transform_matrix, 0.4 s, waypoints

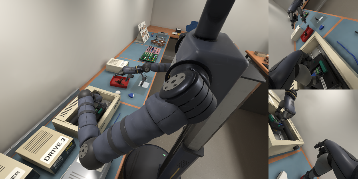R 475 -283 177, 59 6 -81, 67 51 53, 66, tips 15 -8 124, 15 102 125, 6 43 74, -10 41 66, -21 39 59. L 509 18 112, 17 1 -98, -4 100 0, 29, tips 15 -18 125, 15 -81 126, 6 -43 75, -10 -40 66, -22 -39 60. Base. Camera 130 491 764, 21 -74 -63, -93 -35 10
right matrix: -0.448 0.674 0.587 0.475 0.855 0.514 0.062 -0.283 -0.260 0.530 -0.807 0.177; gripper: 0.066; thumb: 0.015 -0.008 0.124; index: 0.015 0.102 0.125; middle: 0.006 0.043 0.074; ring: -0.010 0.041 0.066; little: -0.021 0.039 0.059
left matrix: -0.984 -0.040 0.175 0.509 -0.039 0.999 0.011 0.018 -0.175 0.004 -0.985 0.112; gripper: 0.029; thumb: 0.015 -0.018 0.125; index: 0.015 -0.081 0.126; middle: 0.006 -0.043 0.075; ring: -0.010 -0.040 0.066; little: -0.022 -0.039 0.060
base: 0.000 0.000 0.000

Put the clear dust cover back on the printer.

right matrix: -0.602 0.510 0.614 0.436 0.660 0.750 0.024 -0.356 -0.449 0.420 -0.789 0.164; thumb: 0.015 -0.009 0.124; ring: -0.010 0.040 0.066
left matrix: -0.967 -0.139 0.211 0.506 -0.143 0.990 -0.002 0.040 -0.209 -0.032 -0.977 0.168; gripper: 0.031; thumb: 0.015 -0.016 0.124; index: 0.015 -0.079 0.125; middle: 0.007 -0.044 0.074; ring: -0.010 -0.040 0.065; little: -0.021 -0.039 0.060
